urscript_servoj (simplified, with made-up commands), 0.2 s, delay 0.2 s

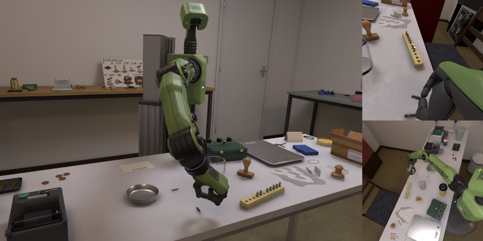R joints -62 98 44 68 97, 291 -638 784, -22 27 -94, 96 24 -16, 0, tips 17 37 106, 19 54 108, 6 44 67, -10 42 59. Torso joints 578. Base. Camera 403 -1352 1196, -27 93 -24, 96 28 4
servoj([-1.0746, 1.7126, 0.7618, 1.1822, 1.6902])
rq_move(255)
set_thumb([0.017, 0.037, 0.106])
set_index([0.019, 0.054, 0.108])
set_middle([0.006, 0.044, 0.067])
set_ring([-0.010, 0.042, 0.059])
set_torso([0.578])
set_base([0.000, 0.000, 0.0000])

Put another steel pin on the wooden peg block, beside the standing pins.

servoj([-1.0450, 1.7015, 0.7735, 1.1741, 1.6357])
set_thumb([0.018, 0.039, 0.105])
set_index([0.019, 0.052, 0.106])
set_middle([0.006, 0.044, 0.068])
set_ring([-0.010, 0.042, 0.060])
set_base([0.000, 0.000, -0.0001])
